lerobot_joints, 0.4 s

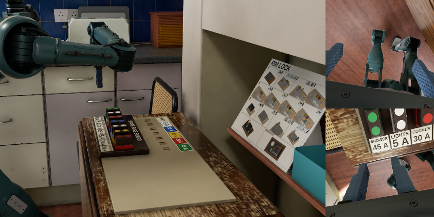R joints 79 28 -73 93 81 -102 104, 479 -102 924, 0 0 -100, -66 -76 0, 36. L joints 121 50 -89 126 -59 98 -102, 311 167 1076, 0 0 -100, 0 -100 0, 110. Torso joints 345. Base. Camera -701 -1288 1294, 77 57 -27, 60 -80 1
{"right_j1.pos": 79.2, "right_j2.pos": 27.6, "right_j3.pos": -73.3, "right_j4.pos": 93.4, "right_j5.pos": 80.9, "right_j6.pos": -102.1, "right_j7.pos": 104.3, "right_grip.pos": 33, "left_j1.pos": 121.1, "left_j2.pos": 49.9, "left_j3.pos": -88.9, "left_j4.pos": 125.8, "left_j5.pos": -58.9, "left_j6.pos": 98.0, "left_j7.pos": -101.7, "left_grip.pos": 100, "t1.pos": 345.3, "forward.pos": 0.0, "left.pos": 0.0, "turn_left.pos": 0.0}

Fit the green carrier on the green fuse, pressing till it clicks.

{"done": true}
